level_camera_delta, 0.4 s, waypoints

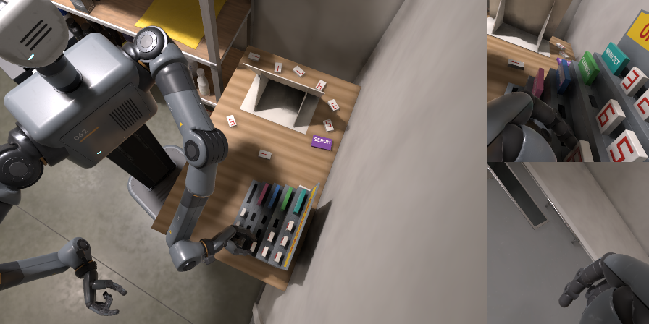R -395 1030 -130, 93 21 -29, -26 -14 -95, 23, tips 16 19 123, 26 74 125, 6 44 75, -13 40 67. L 22 1019 42, 81 49 -32, -28 -17 -95, 13, tips 16 -26 123, 25 -67 125, 6 -45 63, -14 -43 56. Base. Camera 1145, 0 95 31, 100 0 0

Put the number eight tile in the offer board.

R500500500500500500501t500500500i500500500m500500500r500500500 L500504500500500500487t501493498i500507498m500500500r500500500 B500500500
